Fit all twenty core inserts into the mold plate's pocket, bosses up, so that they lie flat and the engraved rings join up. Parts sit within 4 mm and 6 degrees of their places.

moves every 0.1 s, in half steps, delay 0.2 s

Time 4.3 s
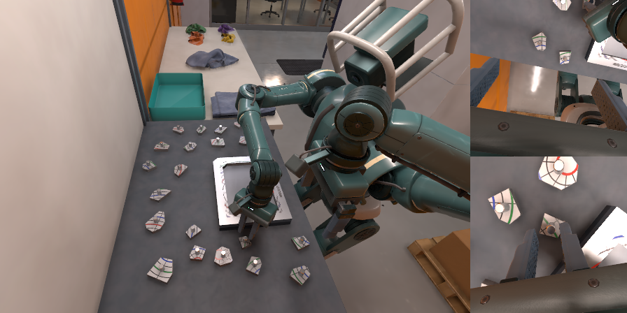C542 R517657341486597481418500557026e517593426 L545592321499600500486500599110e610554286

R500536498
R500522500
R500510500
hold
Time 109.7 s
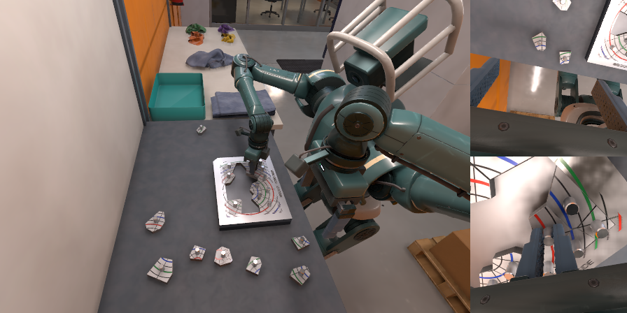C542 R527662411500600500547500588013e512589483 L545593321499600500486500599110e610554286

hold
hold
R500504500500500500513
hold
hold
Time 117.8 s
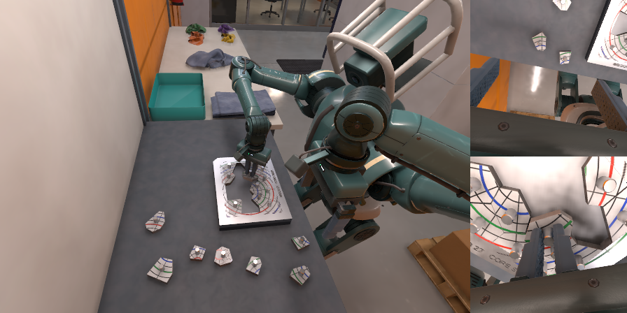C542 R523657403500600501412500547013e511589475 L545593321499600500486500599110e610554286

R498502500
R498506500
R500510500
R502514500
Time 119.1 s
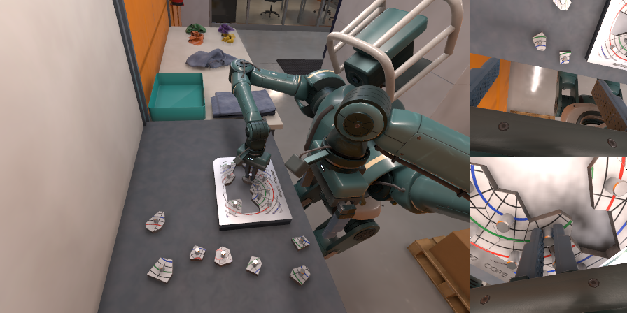C542 R524662403500600501412499547013e510591475 L545593321499600500486500599110e610554286

hold
hold
hold
R500486500
R500470502
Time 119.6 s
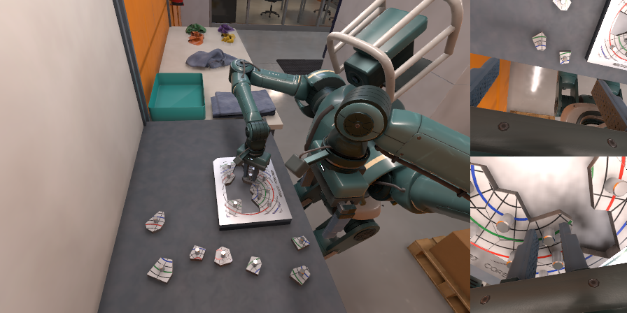C542 R524662403500600501412499547026e510591475 L545593321499600500486500599110e610554286

R498452504
R493440512500504500500
R484438527500510500500
R473446546500514500500
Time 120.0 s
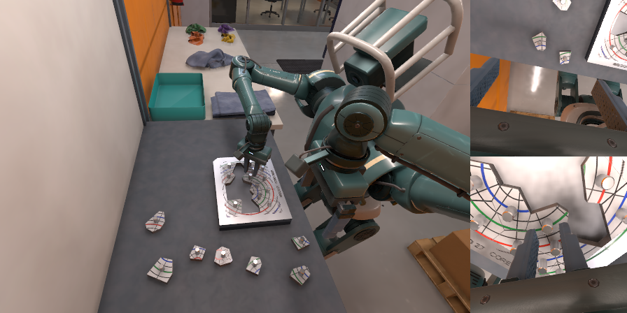C542 R523654403500600501412500548026e511588476 L545593321499600500486500599110e610554286

R457464569500522500500
R446482586498528500500e536496591
R441494596500532500500
R439498600500534500500
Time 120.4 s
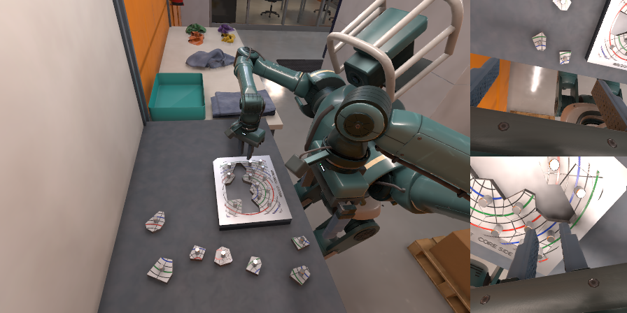C542 R516644416500600500420500560026e515584488 L545593321499600500486500599110e610554286

R439500600500534500500
R439502600500532500500
R441502600500532500500e546508555
R441500598502532500500
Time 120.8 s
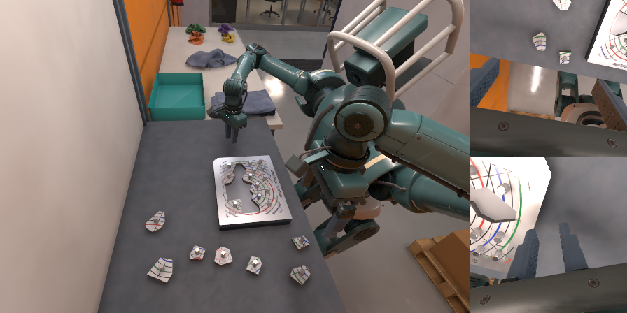C542 R503644438500600499438501578026e525586508 L545593321499600500486500599110e610554286

R448500585502528500500
R459500569500524500500
R471500548500518502500
R482500529502510502500
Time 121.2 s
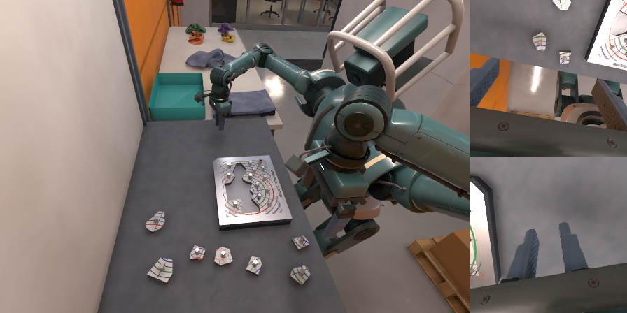C542 R491644458501600499457501590026e535589518 L545593321499600500486500599110e610554286

R491500513
hold
R500500500500500500500
hold
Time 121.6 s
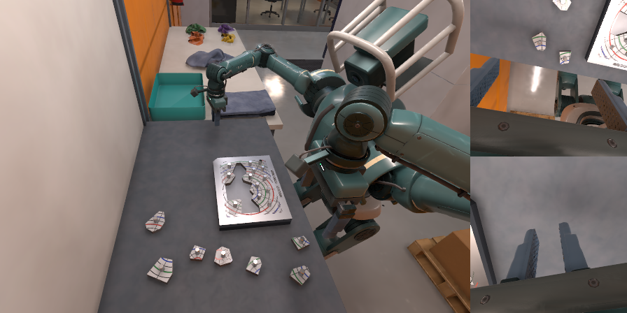C542 R487644464500600500463500593026e537590521 L545593321499600500486500599110e610554286

B499499501
B498495506
B496487516
B494479526
B493474532
B493473533
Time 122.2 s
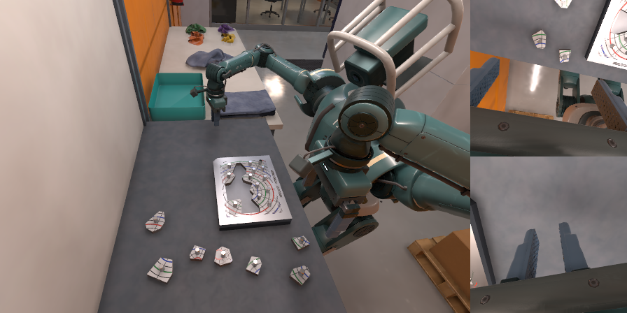C542 R487644463500600500461500592026e535590522 L548593322499600500484500599110e613554288

B494476530
B495482522
B497491511
hold
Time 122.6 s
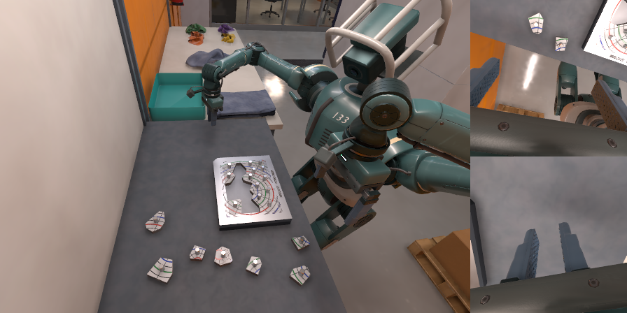C542 R483644464500600500452500588026e526590526 L557592329499600500475500597110e626554301

hold
hold
hold
hold
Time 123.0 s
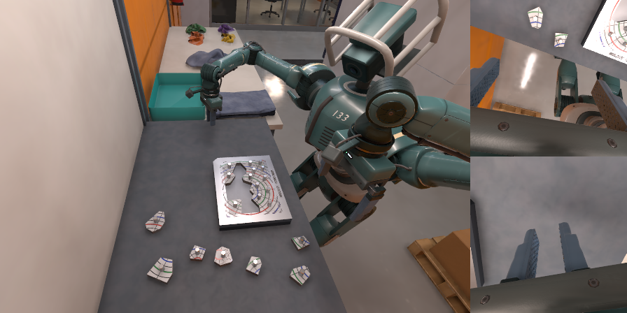C542 R482644463500600500450500587026e524590527 L559593330499600500473500596110e628554304

hold
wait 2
L500500496502496502500
L501502488504488502500
L499502480504482504500
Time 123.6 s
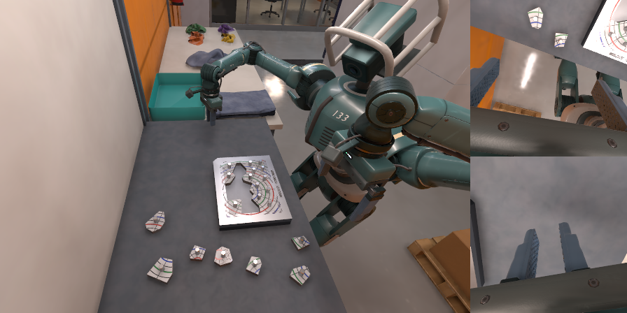C542 R482644463500600500451500587026e524590527 L559592330499600500472500596110e628554304

L500504476506476506500e517518493
L500508470510470507500e521524491
L498510466512466507500e521532487
L497514462514462507500e521540483
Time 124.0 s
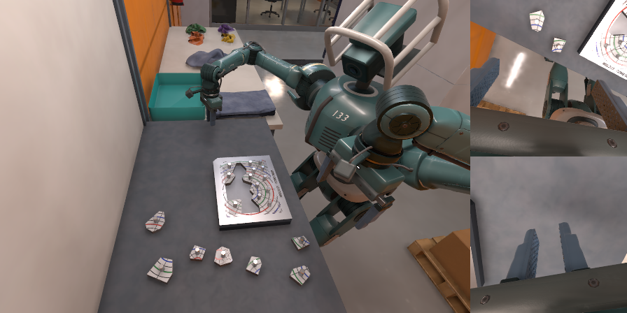C542 R482644463500600500451500587026e524590527 L559593326495600504458494590110e631557302

L497520458516456507500e521546481
L495524458518454505500
L493530459520452503500
L489538461522450502500
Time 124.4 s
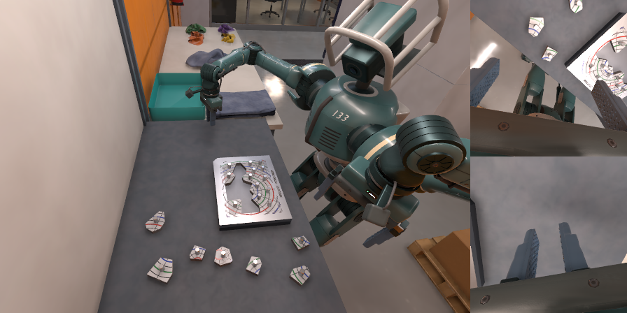C542 R482644463500600499451500587026e524590527 L559597317487598513433482571110e636566299

L482544467524450500500e500568478
L476548474526452498500e490570477
L469554480526454494500e481568479
L463556489525458490500e471562480
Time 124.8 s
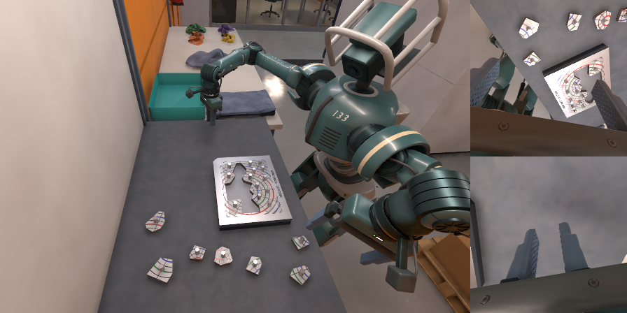C542 R482644463500600500450500587026e524590527 L556606309479595525412471537110e637580294

L456558499523460488500e461560479
L449556509521462485500e453556485
Re502500500 L445552516517464483500e445548486
Re502500500 L442550524513468481500e437538490
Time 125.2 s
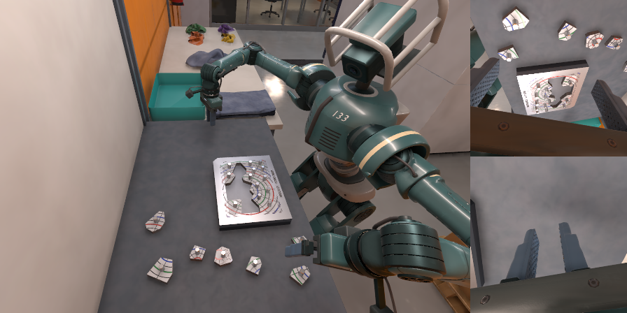C542 R482644463500600500451500587026e524590527 L547619307477591535403475501110e631594289

L440544530509470481500e434528491
L442540534505472480500e430520495
L443536536499474480500e434508497
L445532536495476482500e432498501
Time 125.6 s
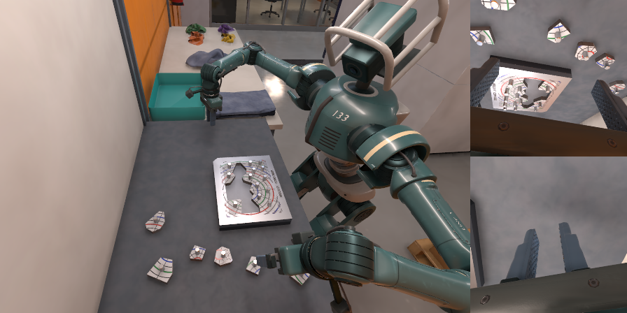C542 R482644463500600500451500587026e524590527 L534629312481590539404491475110e617603287

L450526533493478483500e438490504
L454522529489478485500e435486508
L458516525487478487500e443482508
L462512521485480489500e449478509
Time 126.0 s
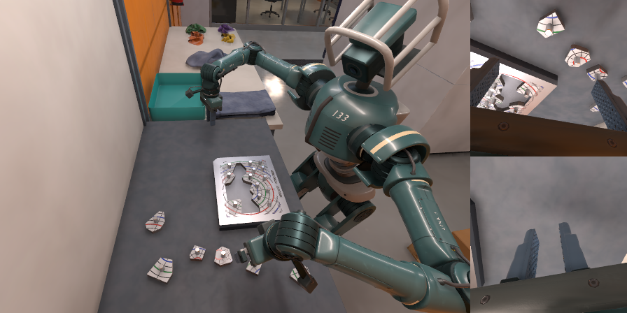C542 R482644463500600500451500587026e524590527 L522636320488594533410503458110e602603287

Re500502500 L467508514484482493500e455474511
L473506510484484495500e463472511
L478504506486486495500e471474510
L482502505488488497500e473480510
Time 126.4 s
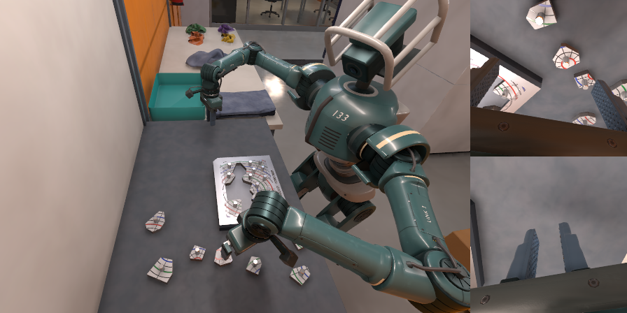C542 R482644463500600500450500587026e524590527 L514638324491597521417504444110e590598290

L484500503490490499500e479482509
L490500501492492499500
L494500500494496500500
L498500500
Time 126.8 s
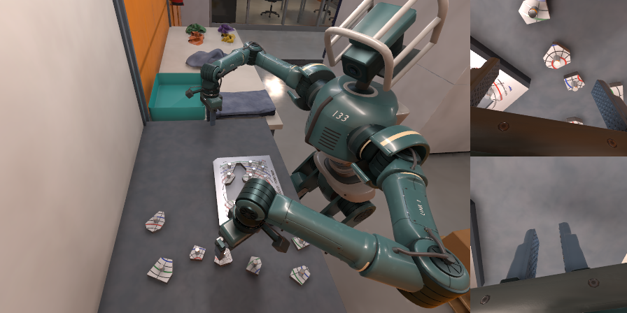C542 R482644463500600500451500587026e524590527 L510639325492599511423501437110e584594292

hold
hold
L498500500500498500460
L488504499500492500460
L474510498502484500460
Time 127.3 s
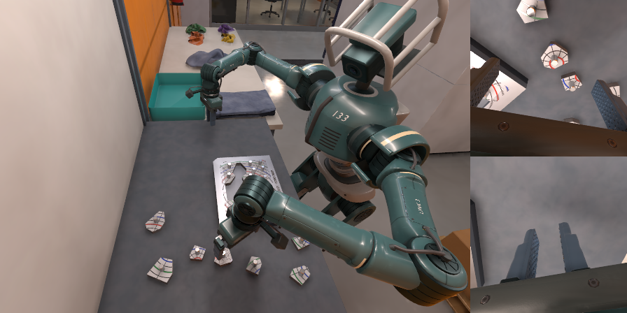C542 R482644463500600500450500587026e524590527 L509639325492599509423500436110e583593292

L450518495504470502460
L424528493504456504460
L402534491504444506460
L389538488503434508460
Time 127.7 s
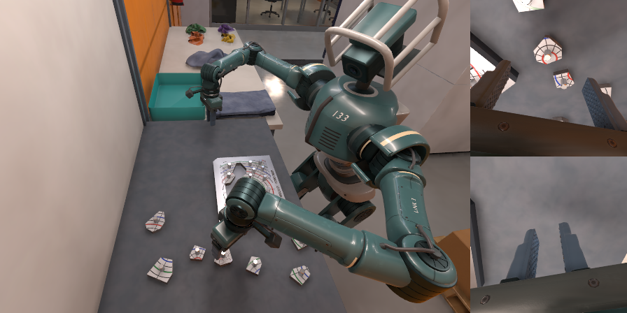C542 R482644463500600500451500587026e524590527 L503641324490599509433500426081e579594294

L385540488501430508463e424508553
L384540490501430508500
L394534491499438510500
L412530490499446508500
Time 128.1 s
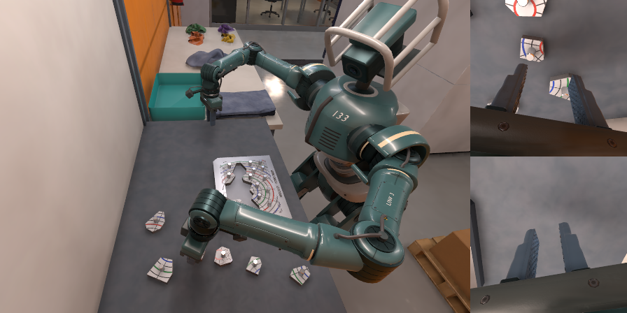C542 R482644463500600500451500587026e524590527 L480649321482598505474501403045e563596303

L440522492500462506500
L464512496498478504500
L482504499498490504500
L494500500
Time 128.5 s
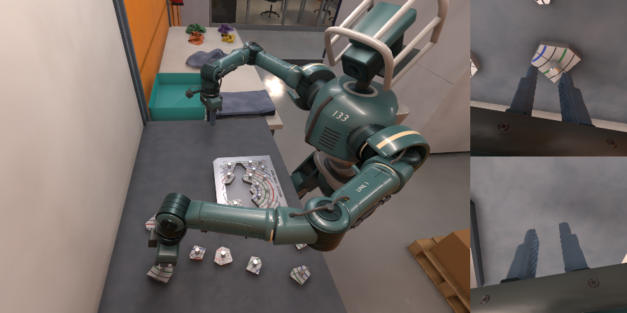C542 R482644463500600500451500587026e524590527 L462655320477597498513501401026e549599318

hold
hold
L500504494
L501510490
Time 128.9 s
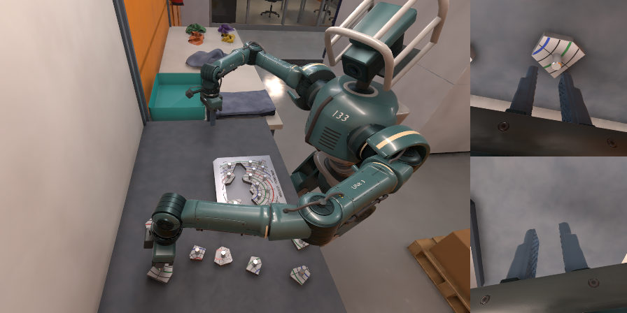C542 R482644463500600500450500587026e524590527 L460656319476597496518500402026e547600320

L501520488
L501526492
L500530496
L500532498
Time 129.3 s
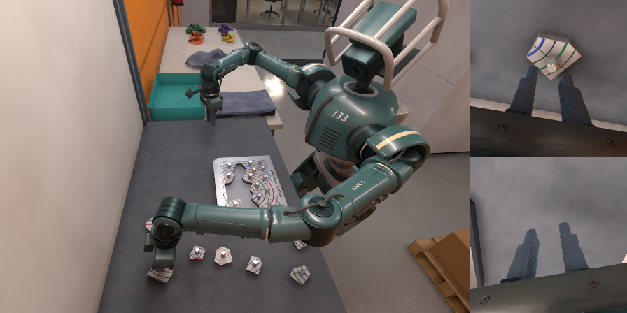C542 R482644463500600500450500587026e524590527 L460658317476597496518500402026e548601320

L500526500
L500516500
L500508500
hold
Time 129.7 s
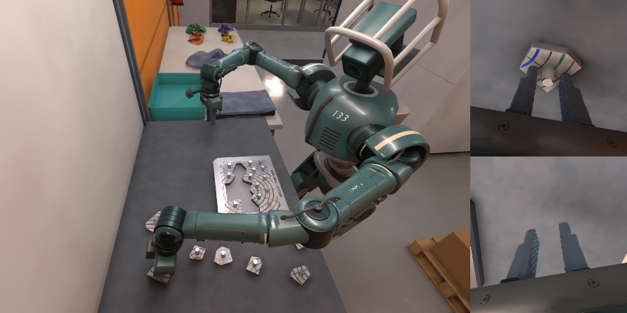C542 R482644463500600500451500587026e524590527 L460665317476597496518500402026e547604320

hold
hold
L500498500500500500474
hold
hold
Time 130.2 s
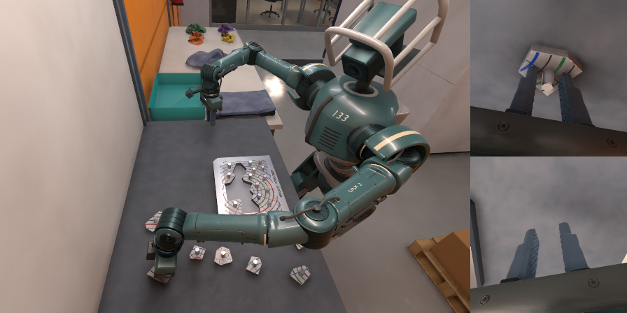C542 R482644463500600500451500587026e524590527 L460666317476597496518500402026e547605320

hold
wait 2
L500494500
L500480500
L500458500
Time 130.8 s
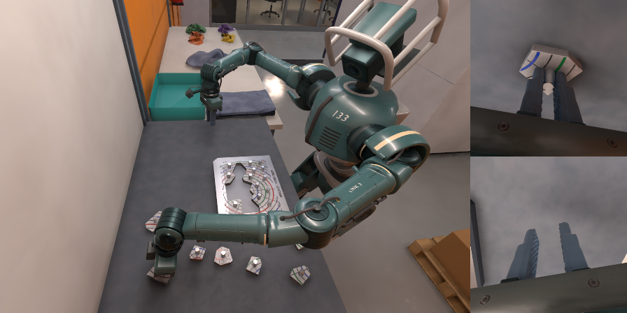C542 R482644463500600500451500587026e524590527 L460666317476597496518500402013e547605320

L502440502
L511430511500498500500
L527432522500494500500
L546444537500490500500
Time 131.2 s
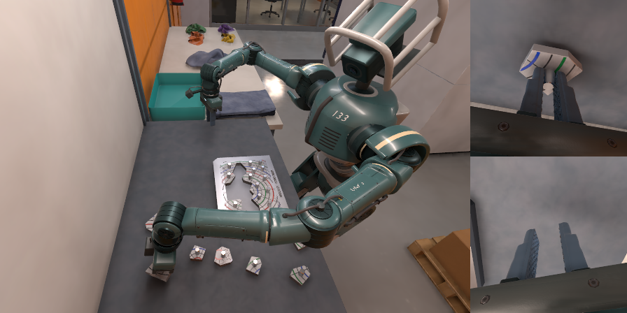C542 R482644463500600500451500587026e524590527 L460658317476597496518500402013e548601319

L565464553500486500500
L578482564500484500500
L587492572502482498500
L591496576502480498500
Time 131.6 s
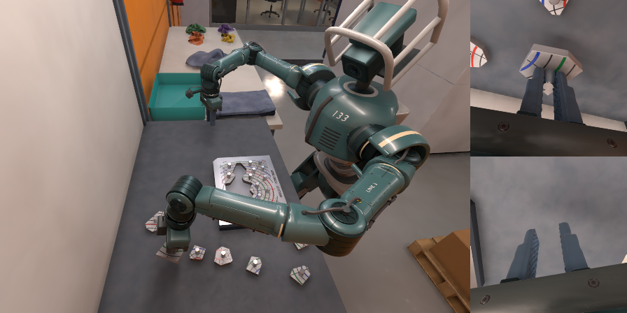C542 R482644463500600500450500587026e524590527 L469647325476597494525500403013e555594311

L593498577500480498500e523486482
L593498577500480500500e519482487
L593498577500480500500
L593500577500480498500
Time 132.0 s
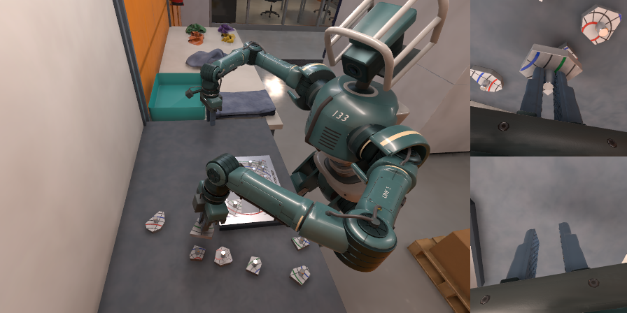C542 R482644463500600500450500587026e524590527 L488646341478597490539500408013e562591304

L591498576502480498500
L585498570502482498500
L576498561500484498500
L557504548500486500500e481490519
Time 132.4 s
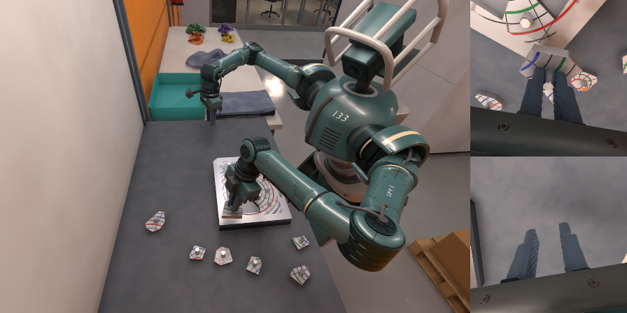C542 R482644463500600500451500587026e524590527 L508646358479597487552500415013e563589304

L536510533500492500500
L521520519500496498500
L509528509
L502528502
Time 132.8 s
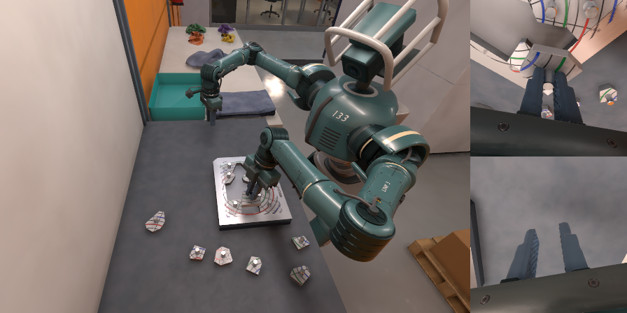C542 R482644463500600500451500587026e524590527 L521647368480597485560500420013e560588307

L500522500
L502512500
L502504500
hold
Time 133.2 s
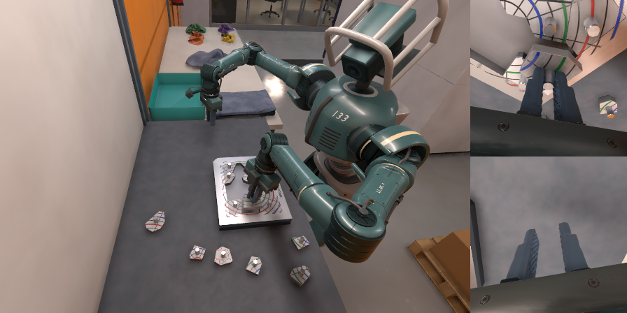C542 R482644463500600500450500587026e524590527 L522653369481597485561499421013e558591308

hold
hold
L498502502
L496506502
L496508500
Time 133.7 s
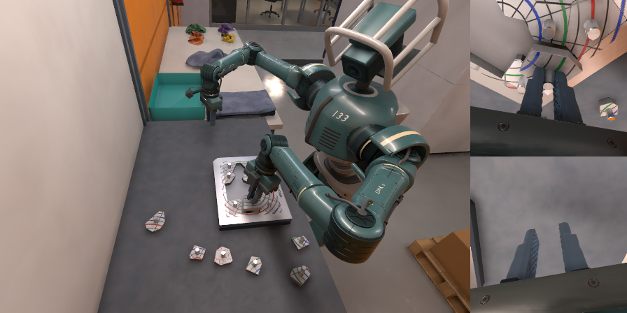C542 R482644463500600500450500587026e524590527 L522654369481597485561499421013e558592308

L496508500
L498510500
L500510502
hold
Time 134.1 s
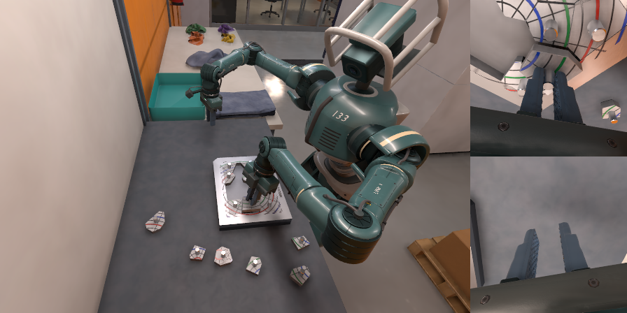C542 R482644463500600500451500587026e524590527 L521656369482597485561499421013e558593308

L500500500
hold
hold
L500504500
L500512500
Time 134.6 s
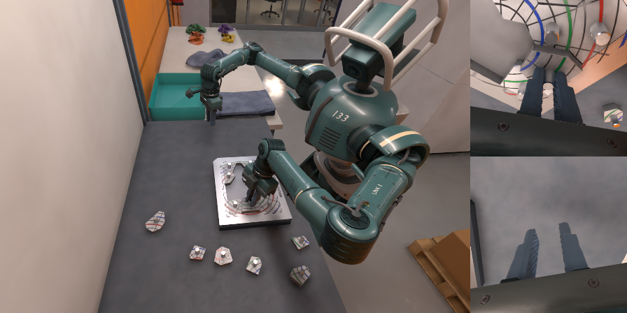C542 R482644463500600500451500587026e524590527 L521658369481597485561499421013e557594309

L500514500
L500510500
L500504500
hold
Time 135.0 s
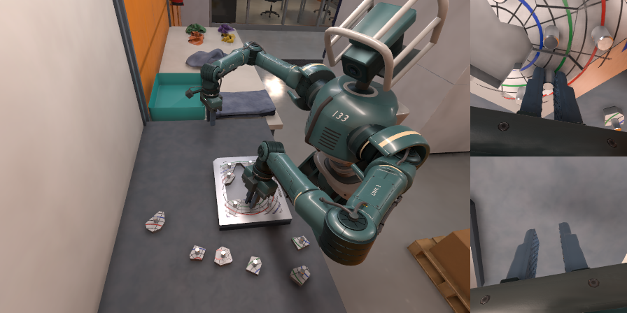C542 R482644463500600500451500587026e524590527 L521660369481597485561499421013e557595309

hold
L500502500502500500513
hold
hold
hold
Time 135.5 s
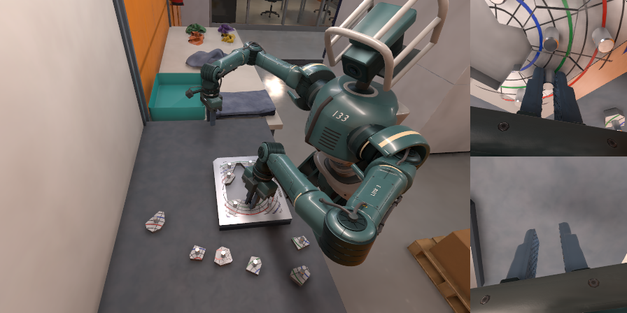C542 R482644463500600500451500587026e524590527 L521661369481597485561500421015e557596308

hold
hold
L500488500
L500474500
L498460496
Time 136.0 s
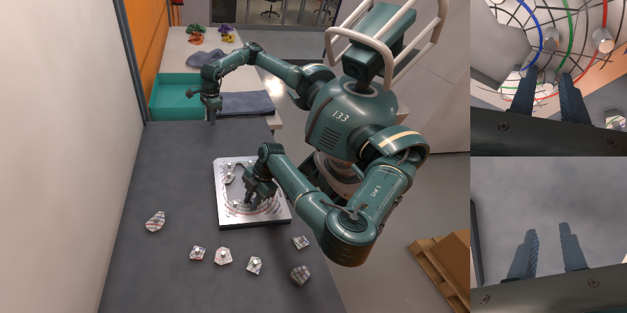C542 R482644463500600500451500587026e524590527 L521661369481597486561500421026e558596308

L493450491
L477456478500500496500e513474491
L461468461502498494500e517484487
L444484444507498492500e519496485
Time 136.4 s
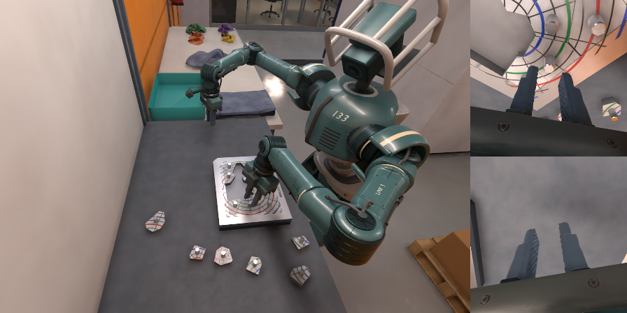C542 R482644463500600500451500587026e524590527 L520653368481597486561500421026e559592307

L431496431509498491500
L421502422509498489500
L419502418509496489500
L417502418509496491500
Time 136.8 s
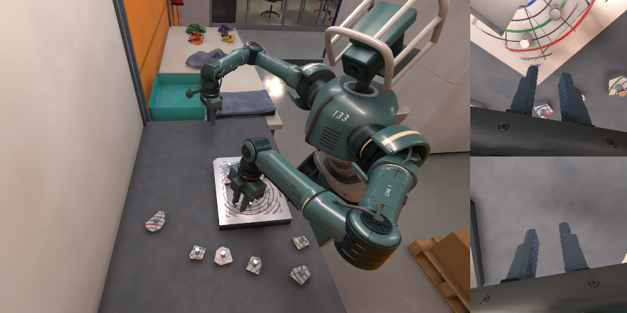C542 R482644463500600500450500587026e524590527 L509648357487599490562500421026e563590304

L421504422507498490500
L432512433507498492500
L446524446504498494500
L462532463502498496500
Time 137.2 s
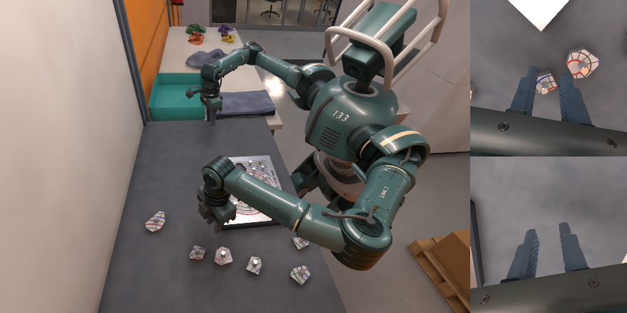C542 R482644463500600500451500587026e524590527 L491649339496600497564500423026e560593306

L477536480
L489530491500500500500
L496522498
hold
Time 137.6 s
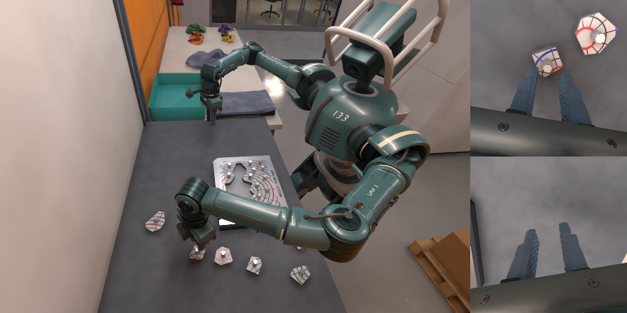C542 R482644463500600500451500587026e524590527 L483655330500600500565500424026e555597311

hold
L500500500
hold
L500502500
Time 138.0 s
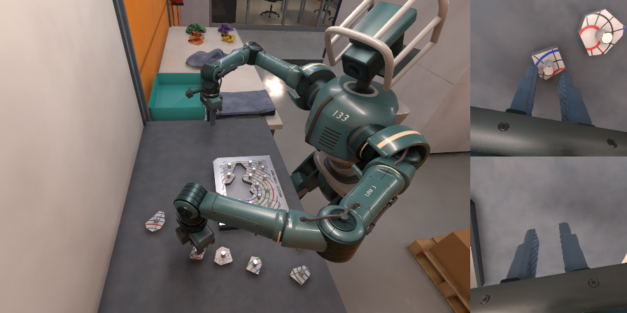C542 R482644463500600500451500587026e524590527 L482658330500600500564500424026e554599311

L502512502
L502524502
L502530500
L500530500
L500522502
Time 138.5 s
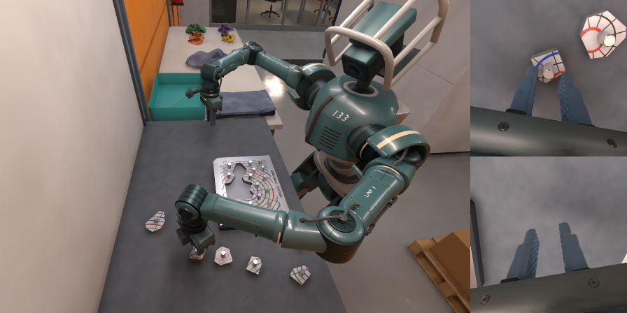C542 R482644463500600500451500587026e524590527 L482661330500600500565500424026e555600311

L500514502
L500508500
hold
hold
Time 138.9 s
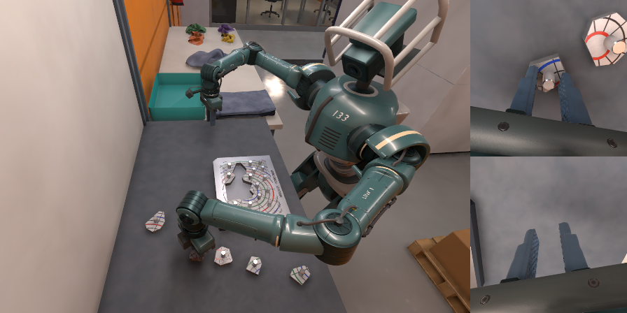C542 R482644463500600500450500587026e524590527 L483666330500600500565500424026e554602311

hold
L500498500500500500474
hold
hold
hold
